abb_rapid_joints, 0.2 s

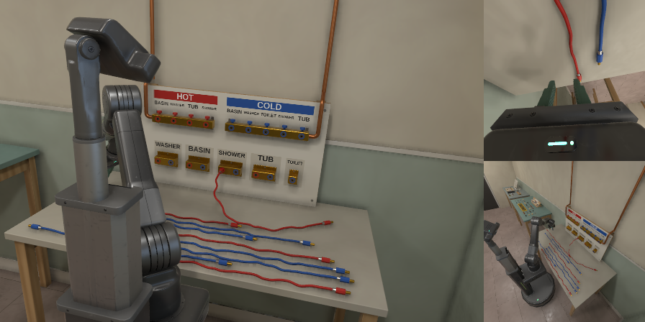R joints -43 47 63 22 47 -47, 554 471 917, 10 48 -87, -98 21 0, 36. Torso joints 397. Base. Camera -701 -380 1531, 92 19 -34, 23 -97 6
MoveAbsJ [-43.5,46.9,63.3,22.2,47.4,-46.6], vmax, fine, tool0;
g_MoveTo 35.7;
Set_torso [396.7];
Set_base [0.0,0.0,0.0];

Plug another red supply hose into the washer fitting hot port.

MoveAbsJ [-46.1,51.0,57.3,25.1,51.1,-54.2], vmax, fine, tool0;
